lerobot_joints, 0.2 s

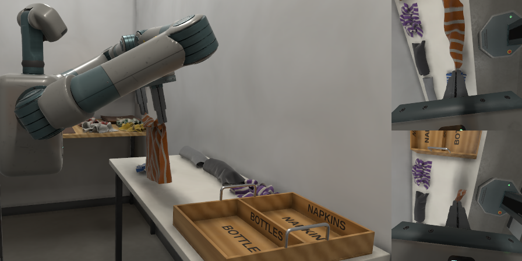R joints 121 30 -86 126 -69 91 7, 444 -89 281, 21 -1 -98, -98 -1 -21, 2. L joints 117 38 -81 129 110 -96 3, 446 142 281, 21 -1 -98, -98 0 -21, 2. Torso joints 604. Base. Camera 47 -1274 445, 40 90 -16, 92 -40 4
{"right_j1.pos": 120.6, "right_j2.pos": 30.0, "right_j3.pos": -86.0, "right_j4.pos": 126.3, "right_j5.pos": -69.2, "right_j6.pos": 91.5, "right_j7.pos": 6.7, "right_grip.pos": 2, "left_j1.pos": 116.5, "left_j2.pos": 37.9, "left_j3.pos": -81.0, "left_j4.pos": 128.8, "left_j5.pos": 110.2, "left_j6.pos": -96.2, "left_j7.pos": 2.8, "left_grip.pos": 2, "t1.pos": 603.7, "forward.pos": 0.0, "left.pos": 0.0, "turn_left.pos": 0.0}

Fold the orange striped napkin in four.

{"right_j1.pos": 120.8, "right_j2.pos": 29.6, "right_j3.pos": -86.0, "right_j4.pos": 126.2, "right_j5.pos": -69.0, "right_j6.pos": 91.3, "right_j7.pos": 7.1, "right_grip.pos": 0, "left_j1.pos": 116.7, "left_j2.pos": 38.4, "left_j3.pos": -80.9, "left_j4.pos": 129.1, "left_j5.pos": 110.5, "left_j6.pos": -96.4, "left_j7.pos": 2.6, "left_grip.pos": 0, "t1.pos": 603.9, "forward.pos": 0.0, "left.pos": 0.0, "turn_left.pos": 0.0}
